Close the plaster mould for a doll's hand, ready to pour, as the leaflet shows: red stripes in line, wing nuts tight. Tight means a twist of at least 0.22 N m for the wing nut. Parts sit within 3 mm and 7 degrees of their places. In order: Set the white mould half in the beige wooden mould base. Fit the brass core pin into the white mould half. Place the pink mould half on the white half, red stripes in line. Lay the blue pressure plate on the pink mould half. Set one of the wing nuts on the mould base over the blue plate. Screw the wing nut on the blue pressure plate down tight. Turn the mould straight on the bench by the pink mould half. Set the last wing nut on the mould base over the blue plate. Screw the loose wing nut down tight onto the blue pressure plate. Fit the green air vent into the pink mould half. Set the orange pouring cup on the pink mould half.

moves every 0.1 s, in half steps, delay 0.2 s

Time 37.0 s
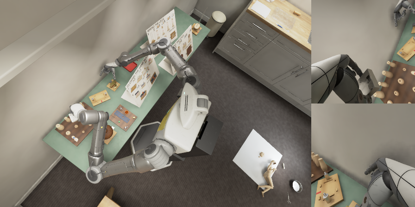C567 R454821421485579441403500524074t509490633i517612634m506547581r489543572e561734445 L423764317468593481555502417031t513482634i516416635m507452568r489453560e465767235

Lt501471493e467386450
Lt501471493e472388457
Lt501471493e478390469
Lt501471493e483394476
L502496498t501471493e486396486
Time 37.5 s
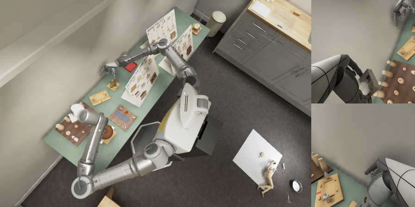C567 R454821421485579441403500524074t509490633i517612634m506547581r489543572e561734445 L423765317468593481555502417031t513482634i516416635m507452568r489453560e455740220

Lt501471493e489400493
Lt501471493e492404499
L502496500502500500500t501471493e494410503
Lt501471493e497422508
Lt500471493
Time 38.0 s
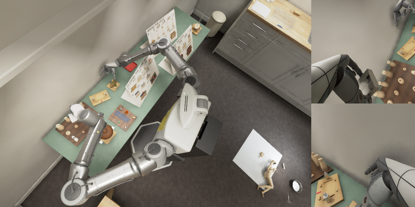C567 R454821421485579441403500524074t509490633i517612634m506547581r489543572e561734446 L423765317468593481555502417031t513482634i516416635m507452568r489453560e452714216

L504498497t500471493
Lt500471493
L502498498t500471493
Lt500471493
Lt500471493
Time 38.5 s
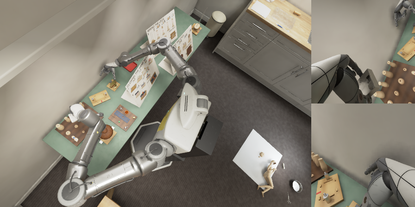C567 R454821421485579441403500524074t509490633i517612634m506547581r489543572e560734446 L423764317468593482555503417031t513482634i516416635m507452568r489453560e452704217

Lt500471493
L505508509t500471493e493500519
L509522525t500471493e484514530
L516542546t500471493
L521562566t500471493
L525574579t500471493
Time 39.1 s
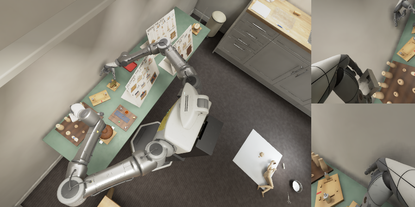C567 R454821421485579441403500524074t509490633i517612634m506547581r489543572e561734445 L424766319468593482555503417031t513482634i516416635m507452568r489453560e451704219

L526578583t500471493e479568596
L528582585t500471493
L528582583t500471493
L527582583t500471493
L527586581t500471493
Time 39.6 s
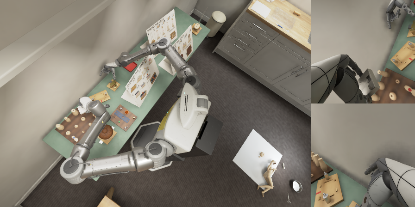C567 R454821421485579441403500524074t509490633i517612634m506547581r489543572e560734446 L428784337468593481556502417031t513482634i516416635m507452568r489453560e445721241

L525586581t500471493e517568593
L525586579t500471493e523564592
L525588579t500471493e530564589
L525588577t500471493e538568586
L524588573t500471493e544564583
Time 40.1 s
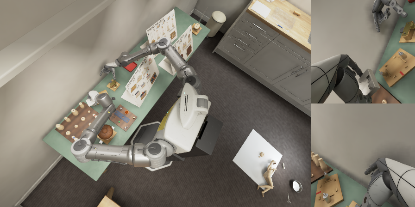C567 R454821421485579441403500524074t509490633i517612634m506547581r489543572e560733446 L435809361469593481556502417031t513482634i516416635m507452568r489453560e448739264

L522584570t500471493e549560578
L517572552t500471493e545550561
L510554527502500502500t500471493e533538536
L503534508t500471493e518524516
Lt500471493
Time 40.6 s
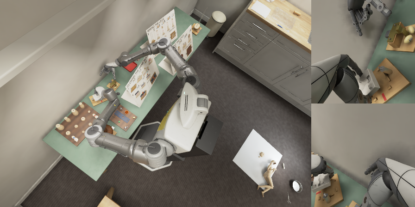C567 R454821421485579441403500524074t509490633i517612634m506547581r489543572e561733446 L441831380468593481556502417031t513482634i516416635m507452568r489453560e459754284

Lt500471493
Lt500471493
Lt500471493
Lt500471493
L499498496t500471493
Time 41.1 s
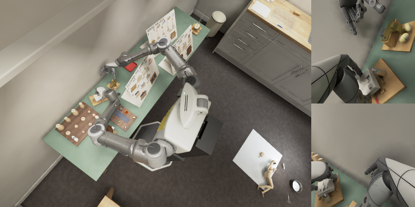C567 R454821421485579441403500524074t509490633i517612634m506547581r489543572e561733446 L441836381468593481556503417031t513482634i516416635m507452568r489453560e461757286

L499498494t500471493
Lt500471493
Lt500471493
Lt500471493
Lt500471493
Lt500471493
Lt500471493
R501496496 Lt500471493
Lt500471493
Lt500471493
Lt500471493
Lt500471493
Lt500471493
Lt500471493
Lt500471493
Lt500471493
Lt500471493
Lt500471493
Lt500471493
Lt500471493
Lt500471493
Lt500471493
Lt500471493
Lt500471493
Lt499471493
Lt499471493
Lt499471493
L502498498t499471493
L502506500503500495500t499471493
L502514502505502491500t499471493
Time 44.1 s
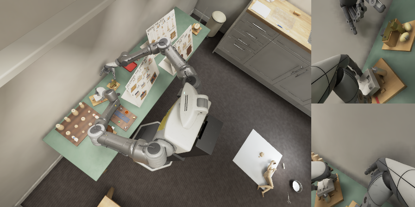C567 R454821421485579441403500524074t509490633i517612634m506547581r489543572e561733446 L441836381468593481556503417031t513482634i516416635m507452568r489453560e460757286

L502518500505502491500t499471493
L502516498t499471493
L502510498t499471493
Lt499471493
Lt499471493
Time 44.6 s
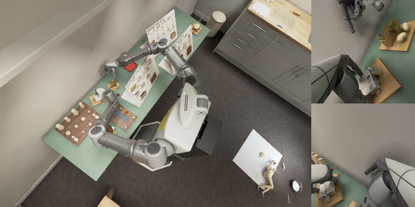C567 R454821421485579441403500524074t509490633i517612634m506547581r489543572e561733446 L441840381473595484555502417032t513482634i516416635m507452568r489453560e461759285

Lt499471493
Lt499471493i504529493
Lt499474494i503527494
Lt499488498i501512498
Lt500501500i499500500
Li500499500
hold
Lt500500499i500499500
Lt500501500i500499500
Lt499506500i500495500m500501502r500501502
Lt499509500i500492500m500501506r500502505
Lt499507500i500494500m500500506r500501506
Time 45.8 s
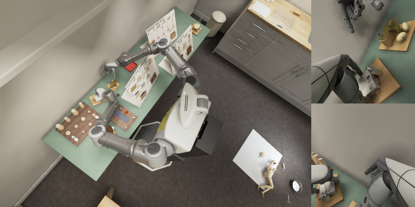C567 R454821421485579441403500524074t509490633i517612634m506547581r489543572e561733446 L441840381472595484555502417036t513485634i516413635m507452568r489453560e462759285

Li500498500m500500507r500501506
Lt500499500m500500506r500501505
Lm500501505r500502504
L502488498r500501503
L502474498
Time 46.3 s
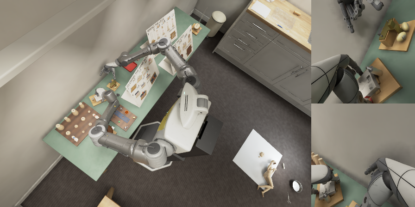C567 R454821421485579441403500524074t509490633i517612634m506547581r489543572e561733446 L441840381472595484555502417046t512492634i516407635m507453577r489455568e462759285

L504466497m500500501r500500501
L506466499
L504478499
L502490500
hold
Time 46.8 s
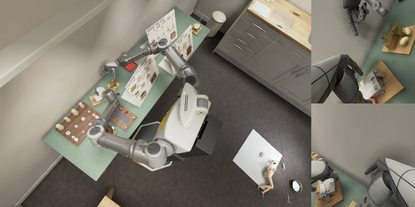C567 R454821421485579441403500524074t509490633i517612634m506547581r489543572e561733446 L442834381472595484555502417044t512491634i516407635m507453580r489456571e460757284

hold
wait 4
R504496497 L501494496t500501500i500501500
R512496502 L509482493500506500500t500497500i500504500e490482497
R525496509502500500500 L518470485498514498500t501494500i500508500
R532496512 L540472470498532498500t501491500i500510500
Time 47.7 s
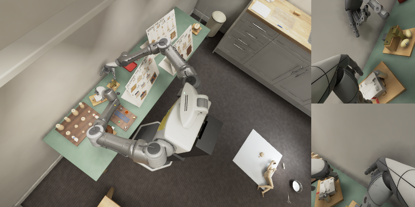C567 R455821421485579441403500524074t509490633i517612634m506547581r489543572e561733446 L442833381472595484555502416044t512491634i516407635m507453580r489456571e460756284

R528496512502500500500 L564484455495548497500t502490500i500511500
R517496504502500500500 L577490443494558497500t501492500i500511500e472468441
R506496499 L581492441493562495500t501493500i500511500e472462445
L581494441493564495500t501493500i500505500e473456451
L581494441493564493500t501492500i500505500e476454461
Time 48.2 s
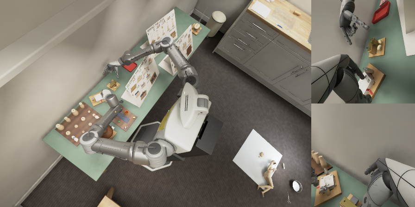C567 R460821425485580442403500524074t509490633i517612634m506547581r489543572e566732448 L456828372469595492521499402025t514479634i516423635m507453580r489456571e453749273

L583494442493564493500t500499500i501504499e478448473
L583498442493564493500t500491498i501514497m500500497r500500498e482446484
L583500440493564493500t500500501i500501500m500499500r500501500
L581500441493566495500t499500500m500500501r500500501
L581502442493566495500t500492499i501505499m500500499r500500499
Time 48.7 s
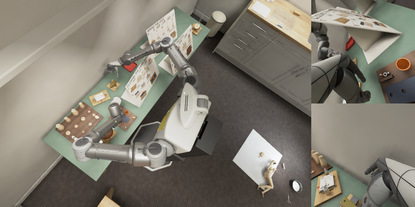C567 R460821425485580442403500524074t509490633i517612634m506547581r489543572e566732448 L477827359471596504465493407009t515470633i517435634m507453579r489456570e448738263

L581504443491564493500t500499500i499497500m500500501r500499500
L581506443491564493500i499497501
L581506444491564495500r500500501
L578506447491562495500
L570506452493556495500
